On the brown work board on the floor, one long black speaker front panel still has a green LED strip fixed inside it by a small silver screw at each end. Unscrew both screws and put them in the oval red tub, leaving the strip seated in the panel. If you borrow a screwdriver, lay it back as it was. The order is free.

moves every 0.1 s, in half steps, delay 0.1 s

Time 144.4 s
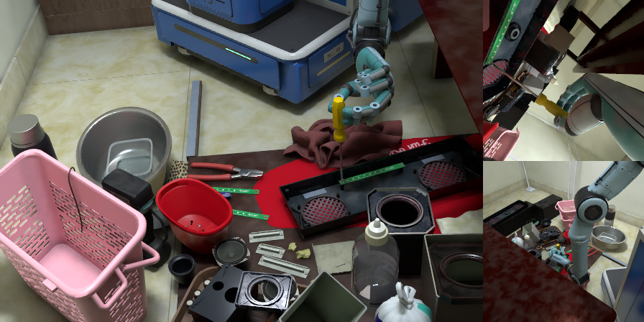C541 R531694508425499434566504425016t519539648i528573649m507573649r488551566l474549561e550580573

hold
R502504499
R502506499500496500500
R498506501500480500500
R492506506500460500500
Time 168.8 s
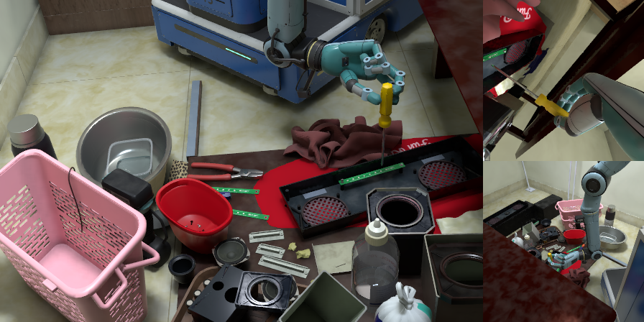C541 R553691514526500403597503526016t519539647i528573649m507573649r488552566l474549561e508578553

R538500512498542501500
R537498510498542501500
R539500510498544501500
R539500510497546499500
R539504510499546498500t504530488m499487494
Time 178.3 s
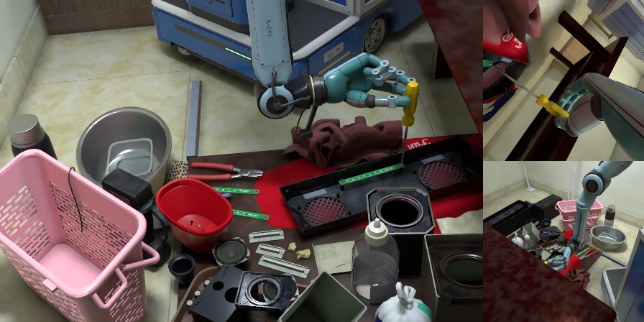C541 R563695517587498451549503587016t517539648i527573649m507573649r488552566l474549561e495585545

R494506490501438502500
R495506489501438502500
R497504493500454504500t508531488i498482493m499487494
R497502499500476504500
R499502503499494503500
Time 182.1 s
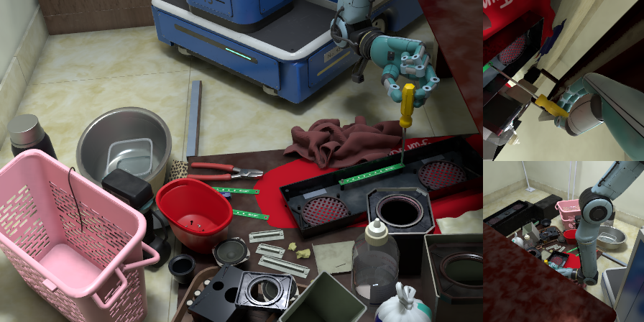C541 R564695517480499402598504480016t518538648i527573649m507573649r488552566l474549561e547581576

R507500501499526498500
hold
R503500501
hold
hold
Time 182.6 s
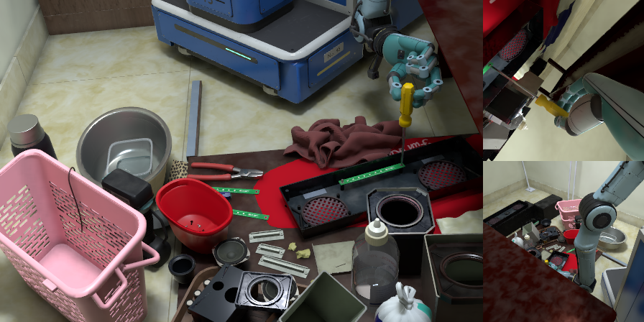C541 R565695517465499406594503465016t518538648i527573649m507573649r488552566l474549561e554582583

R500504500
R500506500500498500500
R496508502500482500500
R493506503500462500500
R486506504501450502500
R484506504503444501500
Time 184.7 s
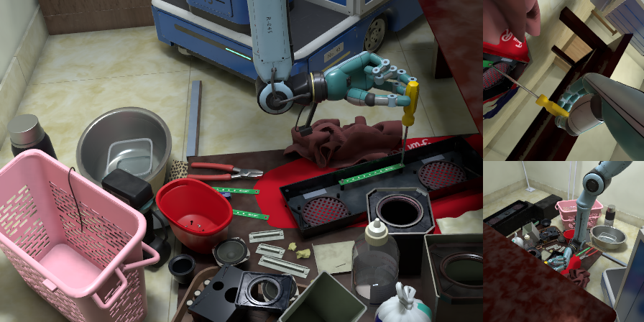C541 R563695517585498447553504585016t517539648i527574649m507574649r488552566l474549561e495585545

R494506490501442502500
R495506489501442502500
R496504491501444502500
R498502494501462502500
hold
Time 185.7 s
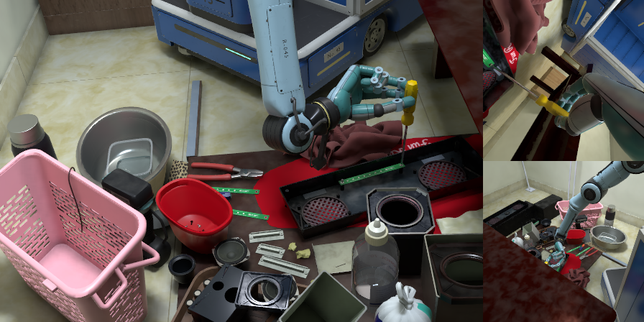C541 R563695517600499494506504600016t517539648i527574649m507574649r488552566l474549561e496596543

hold
R500500500
R499500503500508500500
R500500506500524500500
R499500509500536500500
R502500510500544500500
R502500510500546500500
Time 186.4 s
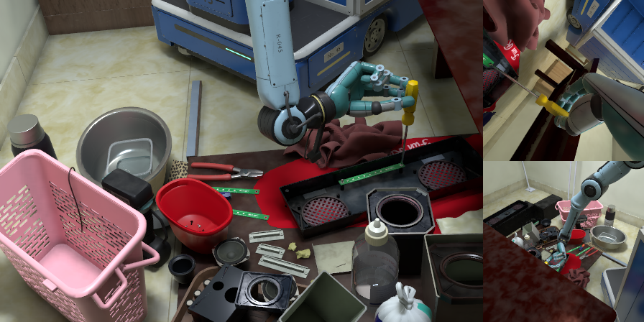C541 R563695517597499476524504597016t518539648i528574649m507574649r488552566l474549561e494590543

R502502510500548500500
R502500510500548500500
R502500510500546500500
R504500509501546502500
R506500508500548500500
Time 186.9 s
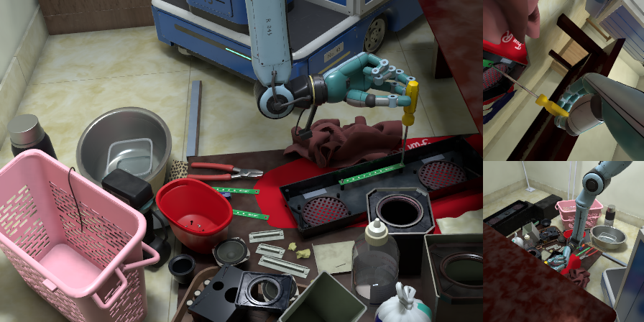C541 R563695517585499447553504585016t518539648i528574649m507573649r488552566l474549561e495584545

R506500508500548500500
R506500508500548500500
R506500508500548500500
R508500508499548498500
R509500507499548498500
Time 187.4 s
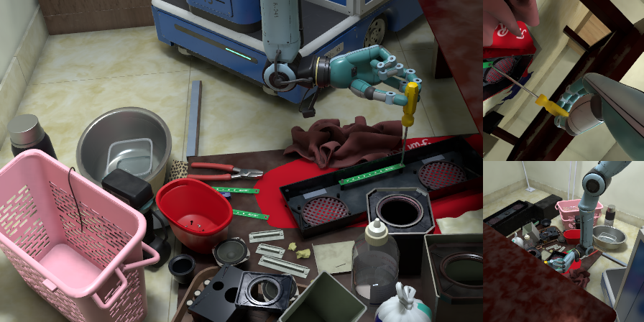C541 R564695517560499420580504560016t518539648i528574649m507573649r488552566l474549561e502581550

R509498505499548498500
R509500505500548500500
R509500505500548500500
R510500504500548500500
R510500504497548499500
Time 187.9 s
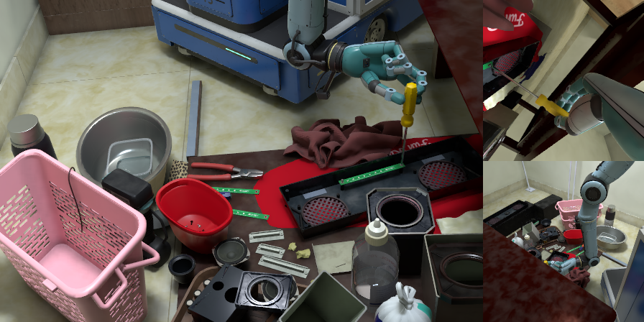C541 R564695517529500404596504529016t518539648i528574649m507573649r488552566l474549561e518581558

R510498504497550499500
R510500504498550501500
R512500502500550500500
R512500502499550498500
R512500502499550498500
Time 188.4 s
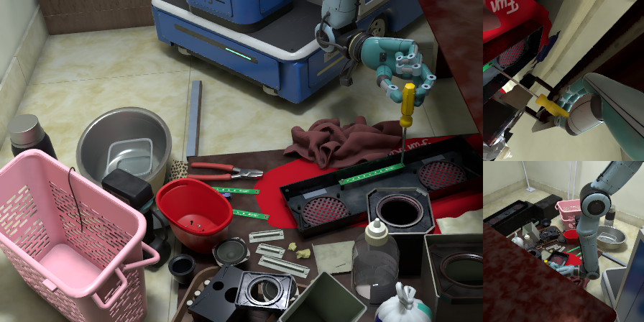C541 R564695517494499400600504494016t518539648i528574649m507573649r488552566l474549561e539581571

R513500501499548498500
R512500502500540500500
R509500501500526500500
hold
hold
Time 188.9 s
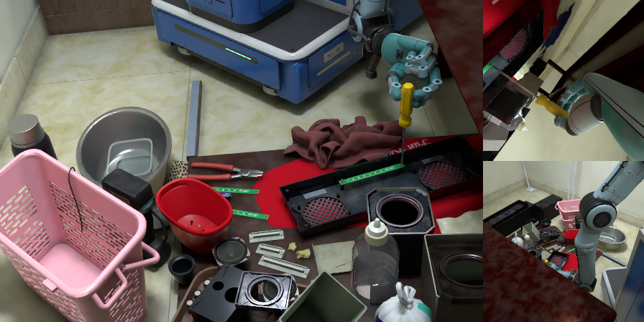C541 R564695517466499406594504466016t518539648i528574649m507573649r488552566l474549561e554581583

hold
hold
R502502499
R502504499499496498500
R498506501499480498500
R494504502500462500500
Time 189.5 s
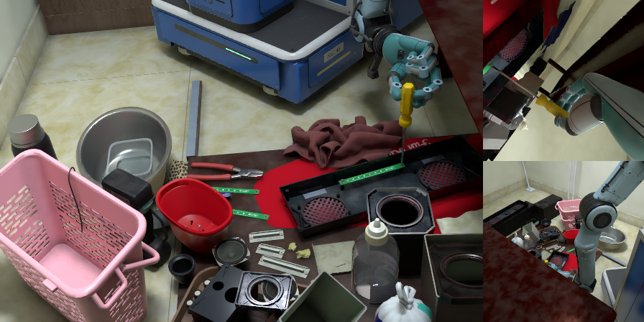C541 R565695517467499406594504467016t517539648i527574649m507573649r488552566l474549561e554582583

R490504502500450500500
R488504503500444500500
R488504503502442499500
R487504501502442499500
R487504501502442499500
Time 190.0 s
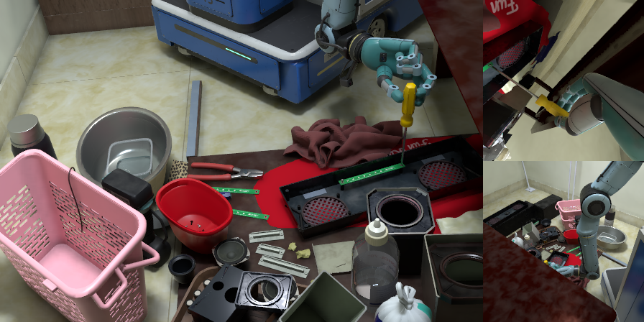C541 R565695517502499400600504502016t517539648i527574649m507573649r488552566l474549561e539582571

R487504499499440498500
R487504499499440498500
R487504499500440500500
R488504498502440499500
R489502494502438499500
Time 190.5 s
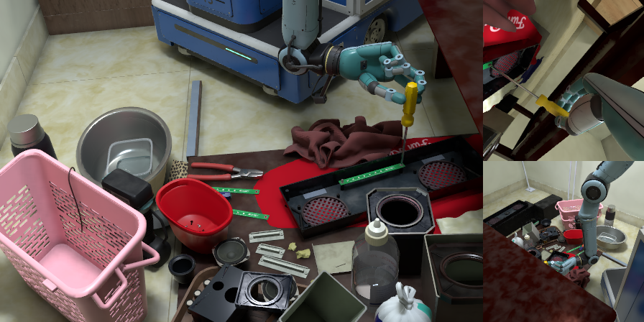C541 R564695518543498410590504543016t517539648i527574649m507574649r488552566l474549561e515582556

R489504494502438499500
R488502492501440502500
R489504494501440502500
R490502491501440502500
R492504490500440500500
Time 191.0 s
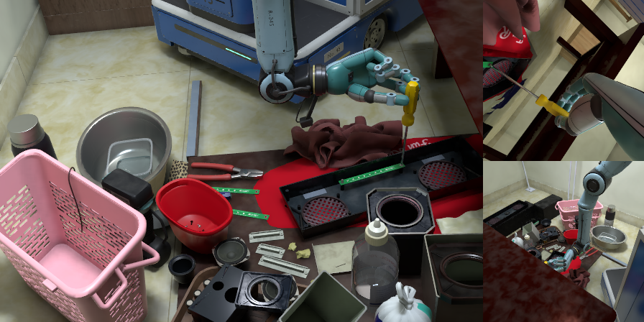C541 R563695518577498436564503577016t517539648i527574649m507574649r488552566l474549561e498583548

R491504489500440500500
R494504490501440502500
R495502489501440502500
R495504489501442502500
R496504491501446502500
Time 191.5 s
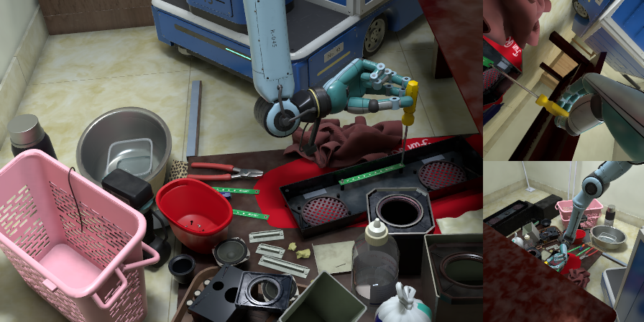C541 R563695517597498475526503597016t517540648i527574649m507574649r488552566l474549561e494589544

R498500494501462502500
R499498498
R498498501500494500500
hold
hold
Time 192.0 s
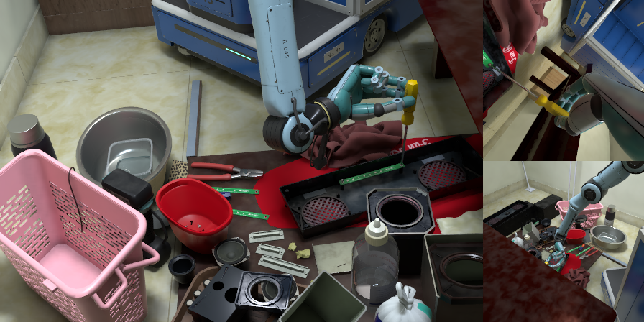C541 R563695517600499494506503600016t518539648i528574649m507574649r488552566l474549561e496596544

R500500500
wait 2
R500500500500504500500
R502500504500518500500
R500500506500532500500
R502500510500542500500
R502500510501546502500
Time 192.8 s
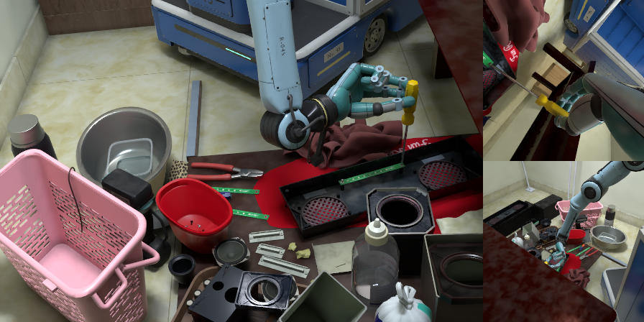C541 R563695517599499486514503599016t518539648i528574649m507574649r488552566l474549561e495593543

R502500510501548502500t506532487i498483494
R502500510500548500500
R502500510500548500500
R504500509500546500500
R504500509500546500500
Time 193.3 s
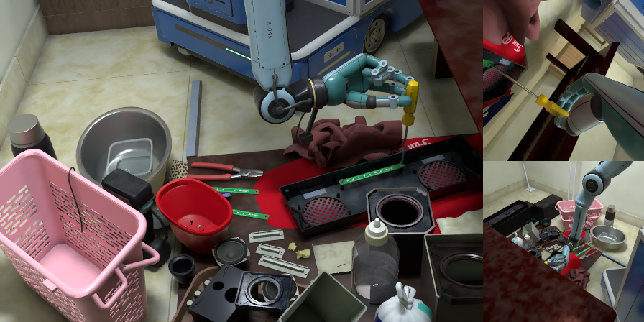C541 R563695517588499452548503588016t518539648i528574649m507573649r488552566l474549561e495585545

R506500508500548500500
R506500510500548500500
R508500508500548500500
R508500508500548500500
R508500508500548500500
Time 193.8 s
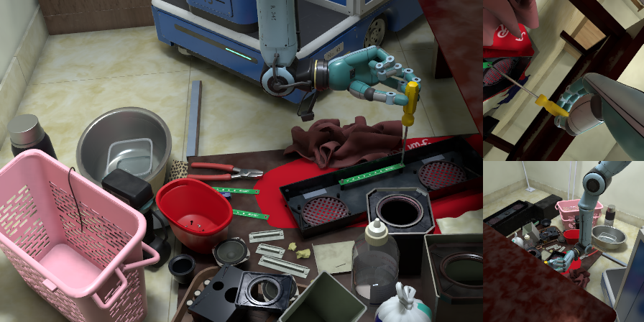C541 R564695517566499424575503566016t518539648i528574649m507573649r488552566l474549561e501581549

R508500508498548501500
R509500505497548499500
R509500505497548499500
R510500504499548498500
R510500504500550500500
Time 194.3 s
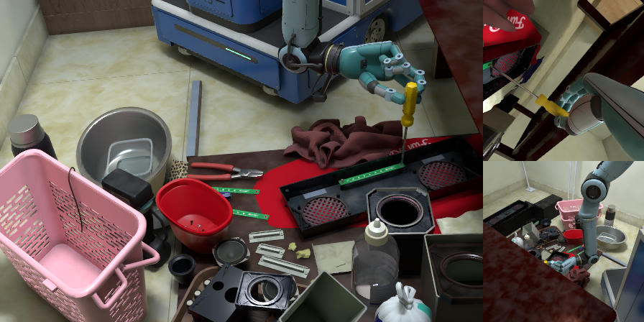C541 R564695517535499406594504535016t518539648i528574649m507573649r488552566l474549561e517581557

R510500504500550500500
R510500504498550501500
R512498502497548499500
R512500502499548498500
R513500501499550498500
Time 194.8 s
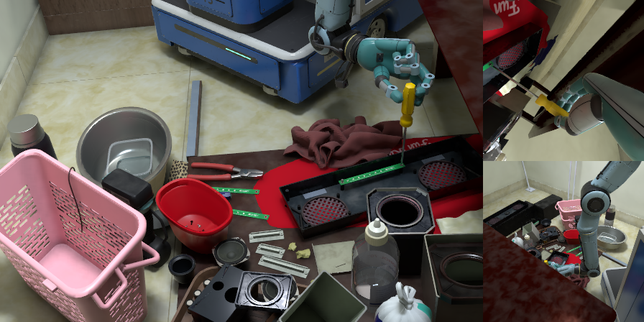C541 R564695517500499400600504500016t518539648i528574649m507573649r488552566l474549561e537581570

R513500501500550500500
R512498502500546500500
R509498501500532500500
hold
R504500500
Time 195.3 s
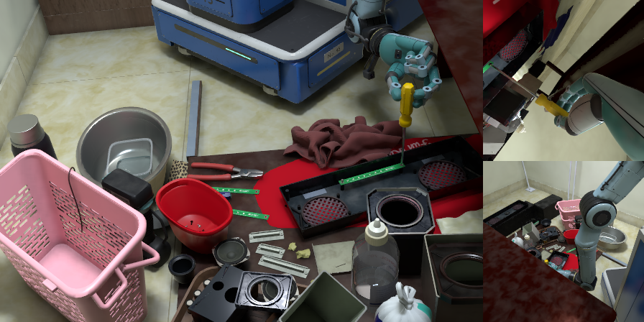C541 R564695517467499406594504467016t518539648i528574649m507573649r488552566l474549561e554581583

hold
hold
hold
R500504500
R500508500500498500500
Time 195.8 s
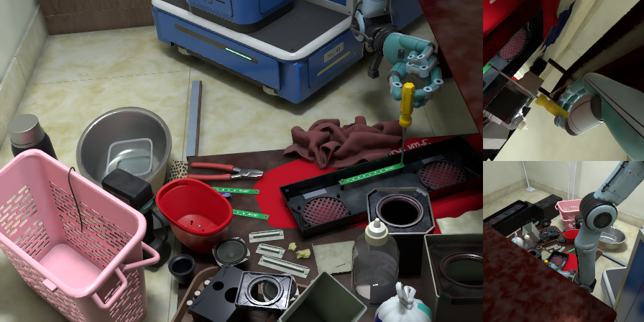C541 R565695517465499406594504465016t518539648i528574649m507573649r488552566l474549561e554581584

R496508502500482500500m500487495
R493506503500462500500
R486506504500450500500
R484506504502444499500
R484506504502442499500
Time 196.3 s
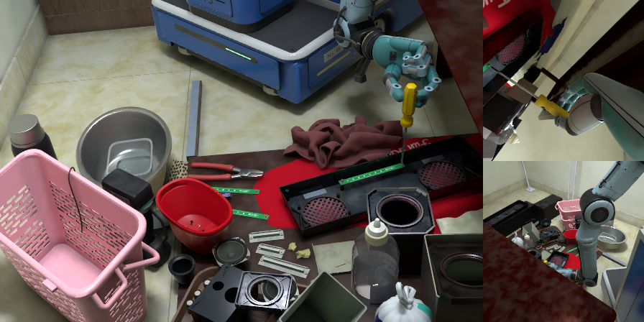C541 R565695517486498401599504485016t517540648i528574649m508574650r488552566l474549561e547582578

R484506504502440499500
R484506503500440500500
R484506503501442502500
R483506501501442502500
R485506500503440501500
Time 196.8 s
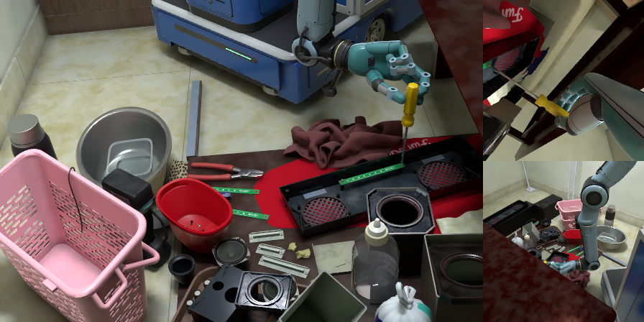C541 R565695517528498404596504527016t517540648i528574649m508574650r488552566l474549561e524582562

R484506498502440499500
R486506497502440499500
R487506495501440502500
R487504495501442502500
R487504495501442502500
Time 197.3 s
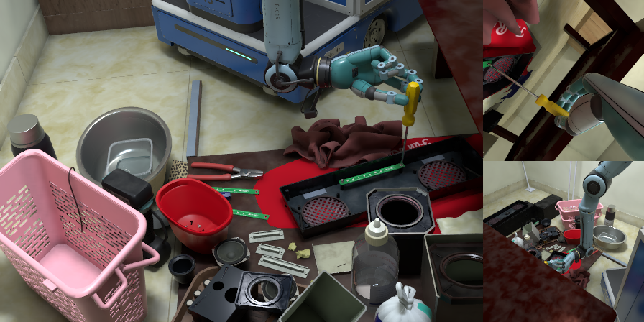C541 R564695517565498424576503565016t517540648i528574649m508574650r488552566l474549561e503583551

R489506494501442502500
R490506491501440502500
R492506490501440502500
R492504490501442502500
R494506492501442502500t507531487i497482493m499485493
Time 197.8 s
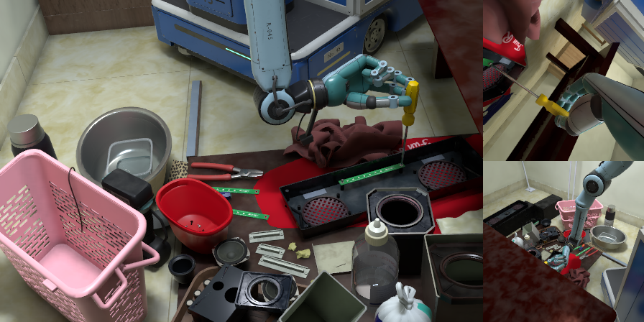C541 R563695517591498459541503591016t517540648i528574650m508574650r488552566l474549561e494586545

R496506491501442502500
R496506491499444503500
R498502494
R498500501
R499500503501496502500
